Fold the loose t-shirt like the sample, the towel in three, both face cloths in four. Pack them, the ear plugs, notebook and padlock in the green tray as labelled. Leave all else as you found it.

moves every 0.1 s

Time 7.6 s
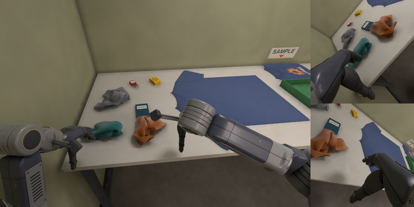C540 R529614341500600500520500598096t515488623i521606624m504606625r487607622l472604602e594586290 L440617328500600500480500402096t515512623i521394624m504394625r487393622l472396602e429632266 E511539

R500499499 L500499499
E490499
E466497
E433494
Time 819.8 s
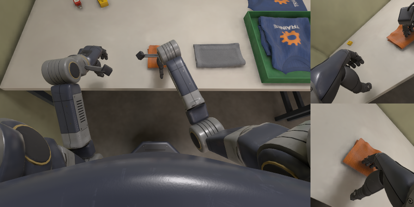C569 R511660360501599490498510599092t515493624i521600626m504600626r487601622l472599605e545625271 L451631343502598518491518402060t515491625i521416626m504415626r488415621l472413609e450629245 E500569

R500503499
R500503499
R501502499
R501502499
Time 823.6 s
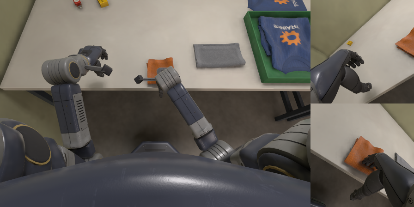C569 R510663337500600491501509600092t515493624i521600625m504600625r487601622l472599605e553629252 L451631343502598518491518402060t515491625i521416626m504415626r488415621l472413609e450629245 E500569

R500501485
R500501485
R500501485
R500501486i500499500
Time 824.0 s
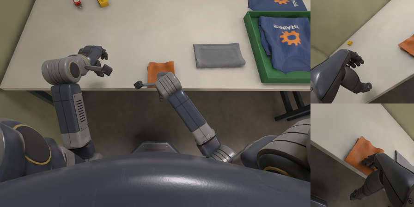C569 R510663331500600491501509600093t515493624i521600626m504601625r487601622l472599605e556629248 L451631343502598518491518402060t515491625i521416626m504415626r488415621l472413609e450629245 E500569

R500502486
R501501487500501500500
R501501489
R500501491
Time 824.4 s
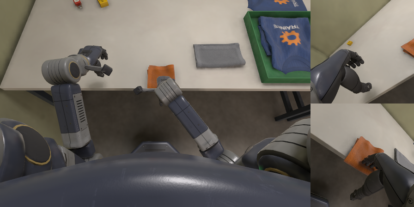C569 R510663326500600492502508600093t515493624i521600625m504600625r487601622l472599605e558629244 L451631343502598518491518402060t515491625i521416626m504415626r488415621l472413609e450629245 E500569

hold
hold
R500501498
R500501495
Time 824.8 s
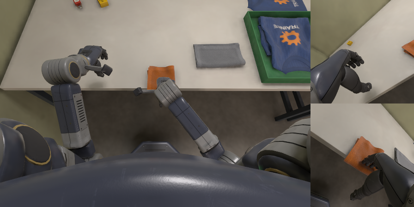C569 R510663325500600492502508600093t515493624i521600625m504600625r487601622l472599605e558629244 L451631343502598518491518402060t515491625i521416626m504415626r488415621l472413609e450629245 E500569

R500502492501499500500t500501500m500499500r500497500l500499500
R501503493505499500500r500499500l500501500
R501503495509500500500r500498500l500501500
R501502497512500500500t500505501i500497500m500498500r500495500l499498501
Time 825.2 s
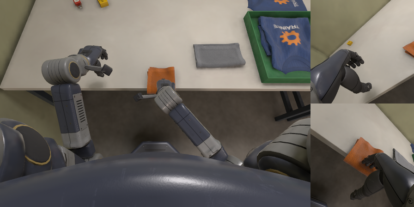C569 R510664323500600499501501600091t515494624i521600626m504600625r487599622l473599605e562628240 L451631343502598518491518402060t515491625i521416626m504415626r488415621l472413609e450629245 E500569

R501502498513500501500t500501500i500498500r500499500l499500500
R501502499514500501500t500505501i500498501r500496500l500498501
R501502500514500500500t500500499i500499500m500499500r500501500l500502499
R500502500514500500500t500503500i500498500m500498500r500496500l500498501
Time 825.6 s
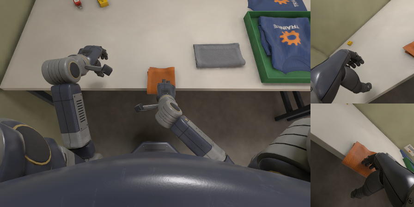C569 R510665324500598520501480598085t515498625i521597626m504598625r487596622l472596607e567626233 L451631343502598518491518402060t515491625i521416626m504415626r488415621l472413609e450629245 E500569

R500502500514500500500t500500499i500500499r500501500l500501500
R500502501514500500500t500503500i500499500m500498500r500496500l500498501
R500503502513500500500t500510501i500496501m500496500l500498501
R500503503513500500500t500503500i500499500m500499500r500496500
